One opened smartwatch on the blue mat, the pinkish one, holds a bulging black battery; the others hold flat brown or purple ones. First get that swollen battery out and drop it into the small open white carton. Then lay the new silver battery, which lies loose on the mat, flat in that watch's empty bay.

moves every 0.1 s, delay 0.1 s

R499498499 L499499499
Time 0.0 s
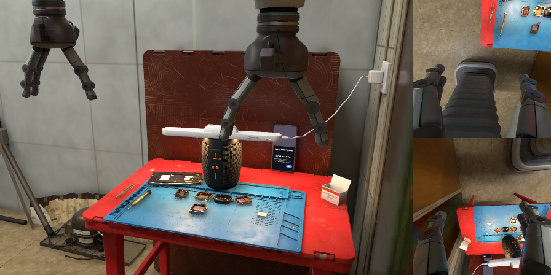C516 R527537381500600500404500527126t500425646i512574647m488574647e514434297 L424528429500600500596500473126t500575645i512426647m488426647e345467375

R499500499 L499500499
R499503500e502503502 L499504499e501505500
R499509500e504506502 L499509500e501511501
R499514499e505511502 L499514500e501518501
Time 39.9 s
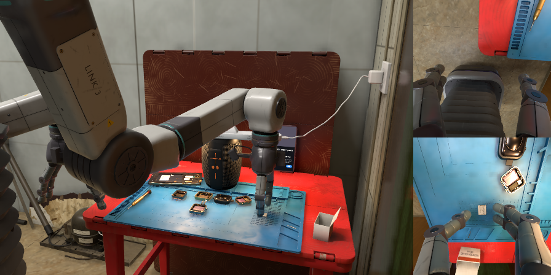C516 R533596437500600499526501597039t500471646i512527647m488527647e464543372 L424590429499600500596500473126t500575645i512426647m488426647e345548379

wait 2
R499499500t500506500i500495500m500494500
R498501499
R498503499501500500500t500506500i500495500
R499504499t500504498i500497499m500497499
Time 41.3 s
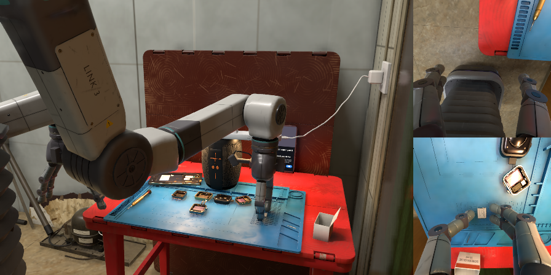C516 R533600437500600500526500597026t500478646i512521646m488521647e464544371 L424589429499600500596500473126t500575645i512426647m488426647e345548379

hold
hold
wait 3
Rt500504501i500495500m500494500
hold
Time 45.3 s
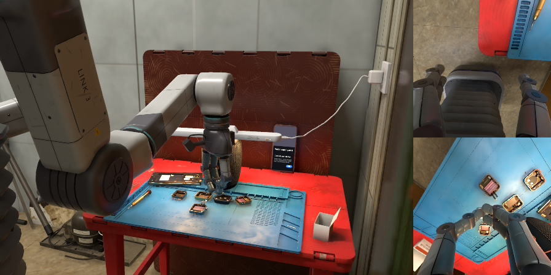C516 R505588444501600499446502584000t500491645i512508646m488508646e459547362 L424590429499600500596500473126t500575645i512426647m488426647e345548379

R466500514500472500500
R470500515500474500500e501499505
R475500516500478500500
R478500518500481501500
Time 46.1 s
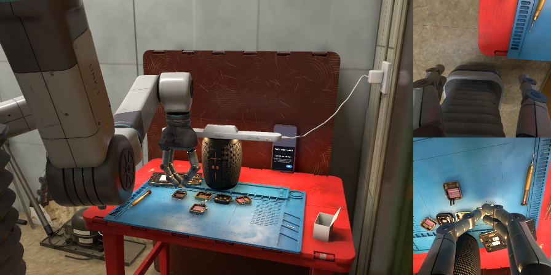C516 R483590457501600499406502535000t500491645i512508646m488508646e461546365 L424590429499600500596500473126t500575645i512426647m488426647e345548379

R496499506500496500500
R498498503
R499498501
hold
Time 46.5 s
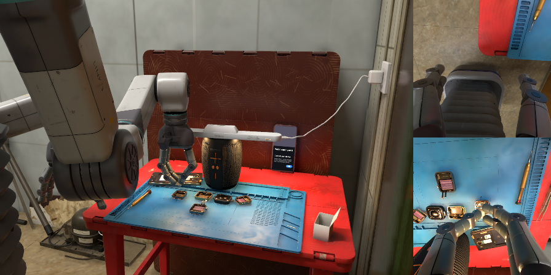C516 R481590460501600499404501529000t500491645i512508646m488508646e461545368 L424590429499600500596500473126t500575645i512426647m488426647e345548379

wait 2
R500500500
R500501500
R500502499
R500504499500501500500
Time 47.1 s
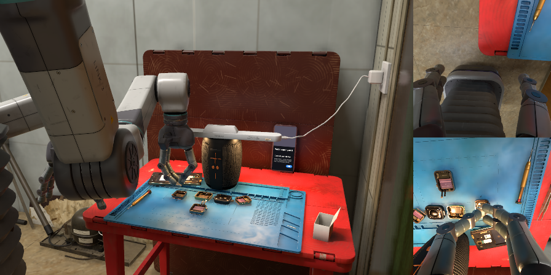C516 R481590461501600500404501529000t500491645i512508646m488508646e462545368 L424590429499600500596500473126t500575645i512426647m488426647e345548379

R500505499
R500504500
R500503500
R500504499500501500500
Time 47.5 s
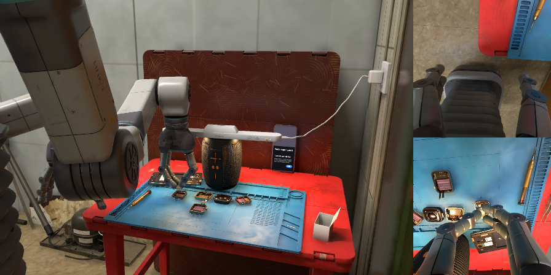C516 R482593461501600499404501530000t500491645i512508646m488508646e462545368 L424590429499600500596500473126t500575645i512426647m488426647e345548379

R500504499
R499504499
R499503500
R499503500
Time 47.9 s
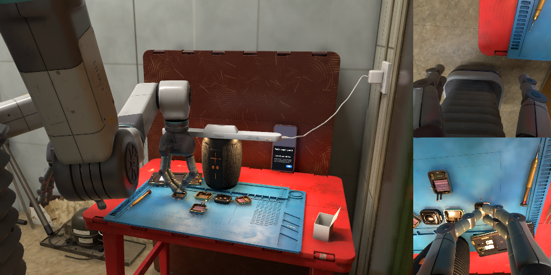C516 R482595460501600499405501530000t500491645i512508646m488508646e462545368 L424590429499600500596500473126t500575645i512426647m488426647e345548379

R500502500
R500501499
R500500499
R499500499
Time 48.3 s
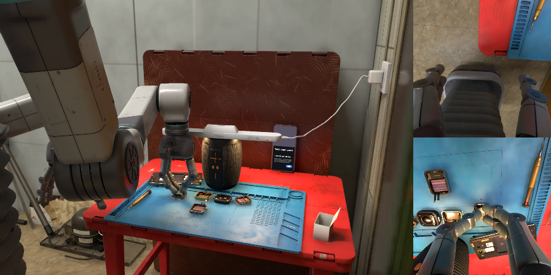C516 R482597461501600499405501530000t500491645i512508646m488508646e462545368 L424590429499600500596500473126t500575645i512426647m488426647e345548379

R499501500
hold
R499498499
R500498499
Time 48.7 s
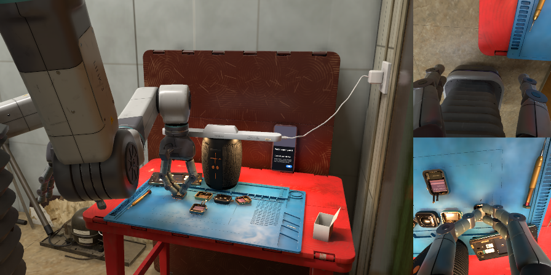C516 R482597461501600499405501530000t500491645i512508646m488508646e462545368 L424589429499600500596500473126t500575645i512426647m488426647e345548379

hold
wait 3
Ri500499500
R499498500t500500499i500501500m500501500
Rt500494500i500506500m500507500
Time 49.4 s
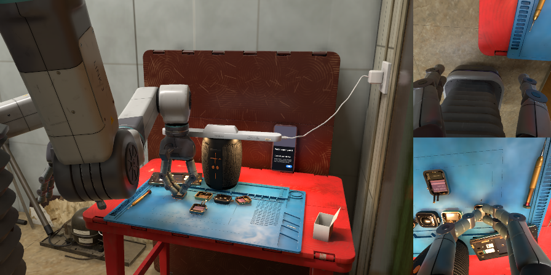C516 R482597460501600499405501530000t500491645i512508646m488508646e462545367 L424590429499600500596500473126t500575645i512426647m488426647e345548379

Rt500488501i500512500m500512500
Rt500487501i500513500m500513500
Rm500509501
hold
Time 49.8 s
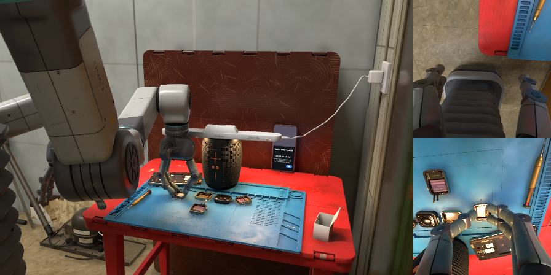C516 R482597461501600499405501530020t500481645i512517646m488518646e462545368 L424590429499600500596500473126t500575645i512426647m488426647e345548379

hold
hold
R499497499
R499496499
R499493499
